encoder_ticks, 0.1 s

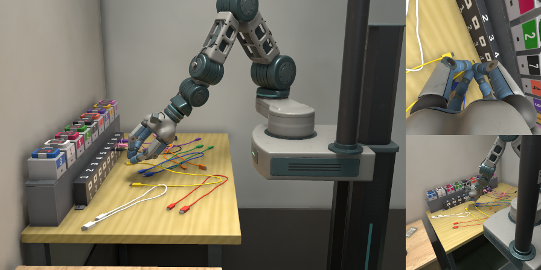R joints 76 -116 30 127 19 -18 103, 528 65 76, 68 17 -71, 38 -91 14, 8, tips 0 -17 157, 8 0 157, 0 10 158, -9 0 157. Torso joints 589. Base. Camera 267 1257 479, 5 -96 -27, -100 -5 0
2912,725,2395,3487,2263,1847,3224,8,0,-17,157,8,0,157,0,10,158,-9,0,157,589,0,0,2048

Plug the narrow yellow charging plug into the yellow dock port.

2932,759,2323,3510,2220,1875,3179,0,0,-6,151,-6,0,147,0,-7,148,7,0,148,589,0,0,2048
